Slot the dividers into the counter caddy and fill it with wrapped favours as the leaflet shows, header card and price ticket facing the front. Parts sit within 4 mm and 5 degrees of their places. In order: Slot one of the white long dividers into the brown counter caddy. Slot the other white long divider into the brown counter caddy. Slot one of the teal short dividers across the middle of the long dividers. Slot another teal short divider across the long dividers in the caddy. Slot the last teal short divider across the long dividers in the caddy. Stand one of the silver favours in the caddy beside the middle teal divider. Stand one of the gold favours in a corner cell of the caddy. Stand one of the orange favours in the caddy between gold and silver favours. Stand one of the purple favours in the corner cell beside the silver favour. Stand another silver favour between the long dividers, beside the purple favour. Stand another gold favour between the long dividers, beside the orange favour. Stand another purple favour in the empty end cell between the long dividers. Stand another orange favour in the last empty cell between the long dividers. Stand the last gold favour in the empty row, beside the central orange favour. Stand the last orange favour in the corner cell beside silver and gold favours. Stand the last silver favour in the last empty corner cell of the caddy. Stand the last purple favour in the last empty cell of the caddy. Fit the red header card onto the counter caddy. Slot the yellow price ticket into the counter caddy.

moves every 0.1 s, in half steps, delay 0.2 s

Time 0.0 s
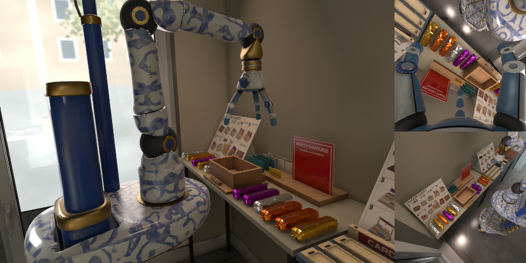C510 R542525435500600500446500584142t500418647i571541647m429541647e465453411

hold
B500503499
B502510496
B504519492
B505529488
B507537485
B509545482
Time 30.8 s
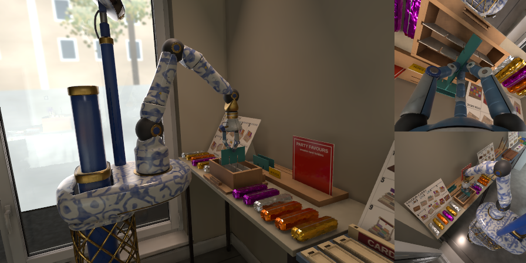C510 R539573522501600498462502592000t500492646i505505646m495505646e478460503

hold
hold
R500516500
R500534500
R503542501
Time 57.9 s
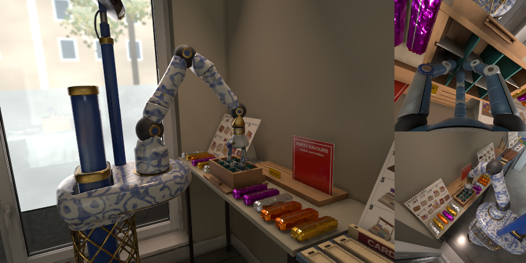C510 R544588509501600500462500592017t500482646i513509645m486509646e489465506

R500486500i505501502m499500500
Ri499500500m501500500
Ri496499499m502500500
hold
hold
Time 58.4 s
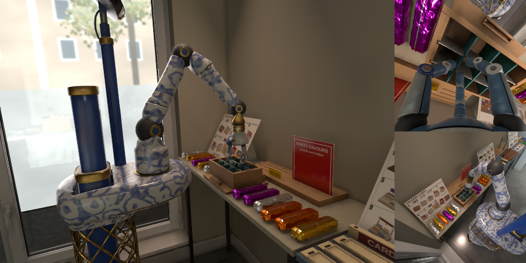C510 R544585509501600500462500592022t500482646i518510647m483509647e487464505

R501490488500508500500t500496501i503502500m496502500
R501482475500518500500t500490501i508505500m491505500
R502486459500528500500t500485500i513507500m487507500
R503496452500536500500t500483500i515509500m485509500
R503502447500540500500
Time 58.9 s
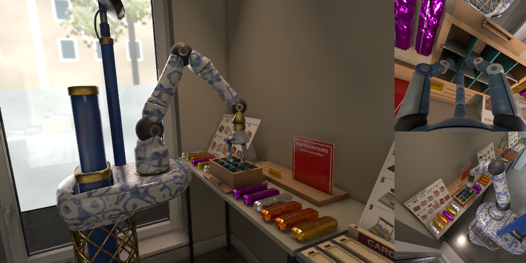C510 R545583505501600500472500596037t500473647i522513647m477513647e486463504

R503502445500540500500
R504502445500538500500
R505502446500538500500
R503502447500540500500
R503502447500540500500
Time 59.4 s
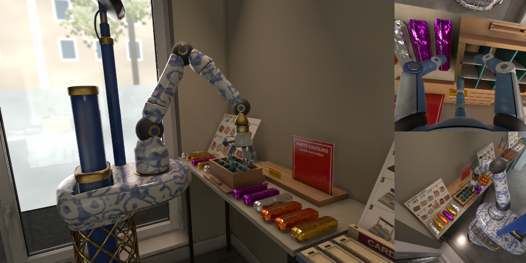C510 R546584491501600501508499600062t500461647i534520647m466520647e488464500

R503504447500538500500
R505506446500540500500
R503510447498540501500
R503514447498538501500e526514499
R503516445500538500500e527516496
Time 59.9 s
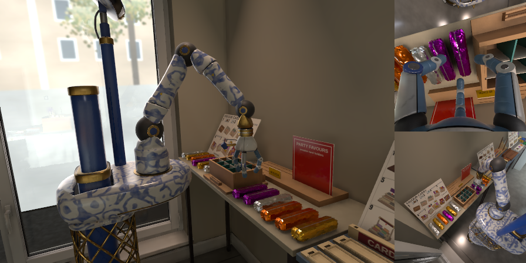C510 R547585477501600500543499590062t500461647i534520647m466520647e492465498

R505514446500540500500
R503514447500540500500
R503514447500538500500
R503514447500538500500
R503514445500540500500
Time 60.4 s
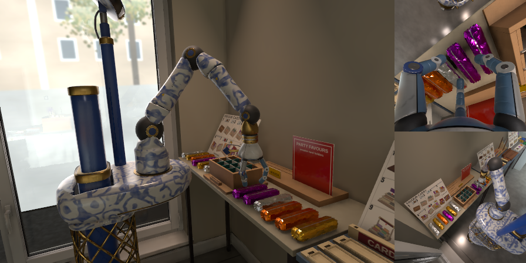C510 R548589463500600501572499570062t500461647i534520647m466520647e499469495

R503514447500540500500
R504516449500536500500
R504522458499528498500
R501526470499522498500
R499516485
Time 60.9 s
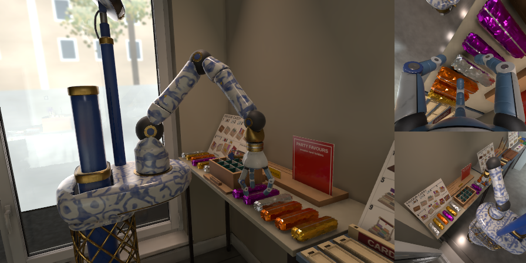C510 R549594450500600501590499543062t500461647i534520647m466520647e507475490

R500504496
hold
R500500500
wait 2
R503516501498502501500
R504530500
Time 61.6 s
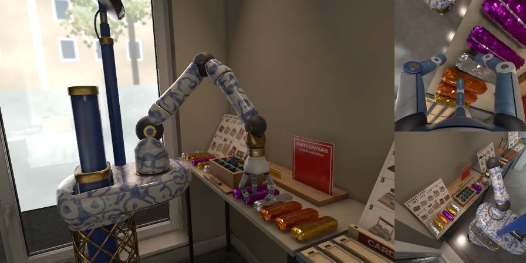C510 R549596448501600501592499538062t500461647i534520647m466520647e508476489

R504534500e522522500
R500532500e519520498
R501530502e515516495
R500526500e513514494
R500514500
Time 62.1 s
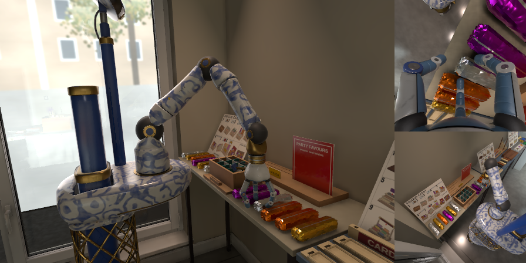C510 R549604448500600500593500538062t500461647i534520647m466520647e513481489

hold
hold
Ri496497500m504497500
Ri497498501m503498501
Ri497498501m503498501
Ri496498500m504498500
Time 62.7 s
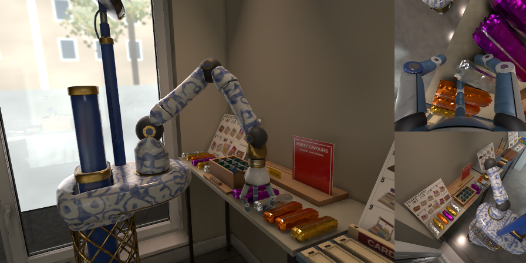C510 R549606448500600500593500538058t500461647i531518647m469518647e514482488

Ri495497500m505497500
hold
Ri495497499m505497499
Ri495498499m505498499
hold
Ri496500499
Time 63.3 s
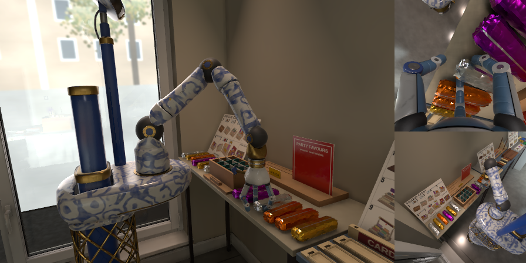C510 R549606448500600500593500538054t500461647i529516648m471516648e514482488

Rm505500499
hold
R500496500
R500478500
R500454500
R498426501
R500404500
R499392498
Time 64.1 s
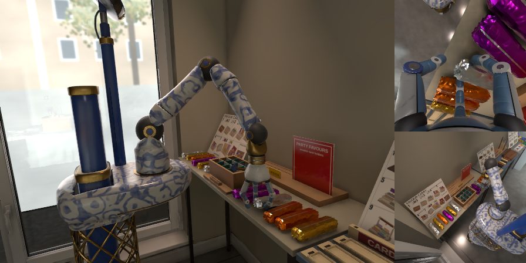C510 R549599448500600500593500538054t500461647i529516648m471516648e509477490

R500388500e443456516
R497390508e442460517
R497394521e438462514
R492414553e433464517
R488438581e431468522
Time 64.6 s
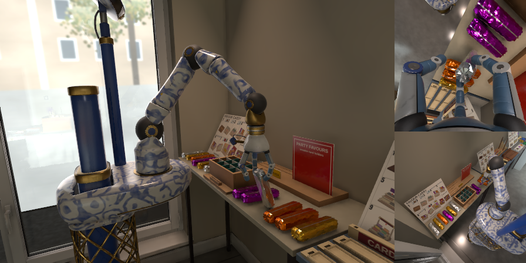C510 R549571449501600500593499538054t500461647i529516648m471516648e493465494

R486454600e432472520
R484460605e434474514
R482464606
R482468606
R483474604
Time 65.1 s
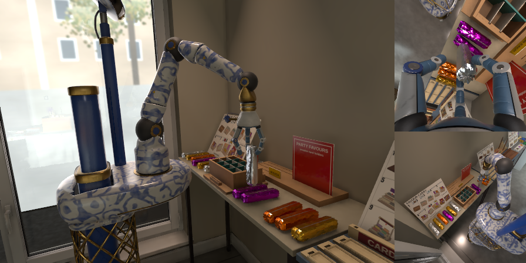C510 R546557471501600499593499537054t500461647i529516648m471516648e475458498

R486480600
R487488597
R486492596
R485494594
R484494592
